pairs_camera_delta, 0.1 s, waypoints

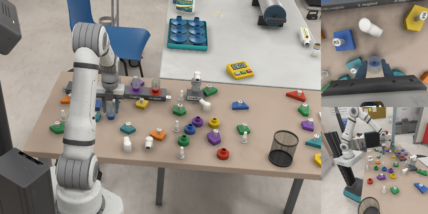R -209 12 1801, -5 81 59, 100 8 -3, 40. Base. Camera 1109, 5 -81 -58

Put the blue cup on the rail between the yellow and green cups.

position x=+0 y=-2 z=-1 rotation rx=-0.1 ry=-0.4 rz=+0.5 grip=-14 | base forward=+0 left=+0 turn_left=+0.0
